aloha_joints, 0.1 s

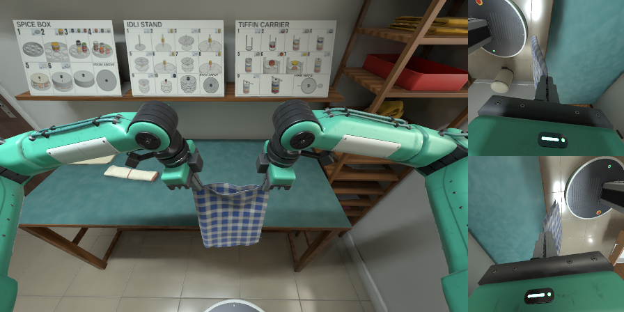R joints 88 36 -73 130 92 -97 1, 421 -89 1103, 11 10 -99, -99 -3 -11, 3. L joints 87 42 -72 132 92 -91 -4, 422 102 1103, 10 -20 -97, 99 -4 11, 3. Torso joints 672. Base. Head 0 42. Camera 139 0 1470, 74 0 -67, 0 -100 0
[1.512, 0.735, -1.259, 2.302, 1.614, -1.596, -0.064, 0.02, 1.536, 0.633, -1.281, 2.272, 1.604, -1.699, 0.025, 0.02, 0.672, 0.000, 0.000, 0.000, 0.000, 0.733]

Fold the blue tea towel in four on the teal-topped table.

[1.500, 0.735, -1.267, 2.309, 1.597, -1.589, -0.060, 0.01, 1.523, 0.637, -1.288, 2.280, 1.589, -1.692, 0.026, 0.01, 0.672, 0.000, 0.000, 0.000, 0.000, 0.733]
